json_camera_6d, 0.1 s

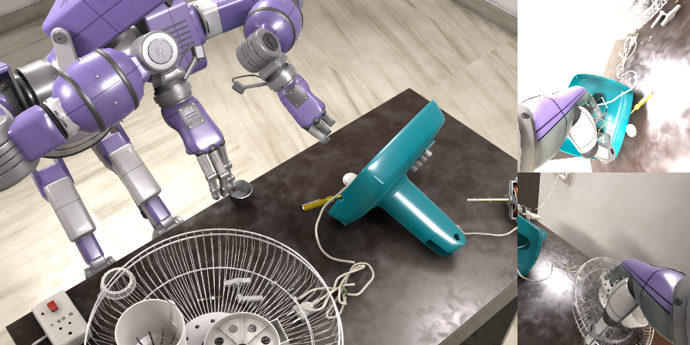R -88 -9 1187, 3 68 73, 61 56 -55, 96, tips 15 -12 123, 21 106 124, 4 106 125, -13 107 122. L 131 -86 1435, 50 42 76, -44 -64 63, 20, tips 17 -21 107, 17 -69 108, 6 -43 74, -10 -40 66. Camera 1143, -3 -68 -73
{"right": {"position": [-0.088, -0.009, 1.187], "rotation": [0.789, -0.464, 0.402, 0.613, 0.564, -0.553], "gripper": 0.096, "thumb": [0.015, -0.012, 0.123], "index": [0.021, 0.106, 0.124], "middle": [0.004, 0.106, 0.125], "ring": [-0.013, 0.107, 0.122]}, "left": {"position": [0.131, -0.086, 1.435], "rotation": [-0.749, 0.650, 0.132, -0.440, -0.636, 0.635], "gripper": 0.020, "thumb": [0.017, -0.021, 0.107], "index": [0.017, -0.069, 0.108], "middle": [0.006, -0.043, 0.074], "ring": [-0.010, -0.040, 0.066]}}

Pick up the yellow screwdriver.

{"right": {"position": [-0.088, -0.009, 1.187], "rotation": [0.789, -0.465, 0.402, 0.614, 0.564, -0.552], "gripper": 0.096, "thumb": [0.015, -0.012, 0.123], "index": [0.021, 0.106, 0.124], "middle": [0.004, 0.106, 0.125], "ring": [-0.013, 0.107, 0.122]}, "left": {"position": [0.123, -0.035, 1.427], "rotation": [-0.685, 0.672, 0.282, -0.382, -0.661, 0.646], "gripper": 0.014, "thumb": [0.017, -0.025, 0.105], "index": [0.018, -0.063, 0.105], "middle": [0.006, -0.043, 0.073], "ring": [-0.010, -0.040, 0.064]}}
